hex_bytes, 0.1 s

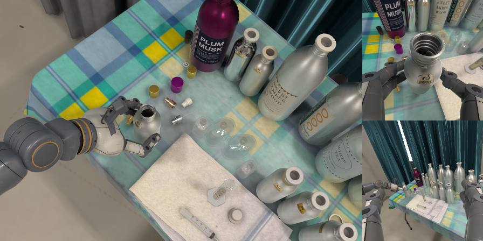R 179 436 -303, 11 7 99, 97 20 -12, 126, tips 0 -75 146, 12 74 147, -12 74 147. L -4 693 265, 67 63 39, 52 -2 -85, 48, tips 0 33 145, 12 -32 147, -12 -34 147. Camera 830, 9 93 37, 100 -10 0

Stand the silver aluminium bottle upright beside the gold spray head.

7FF8028048008008000008008008008008008008008008007A17FC845800800800BC8800800800800800800800800800
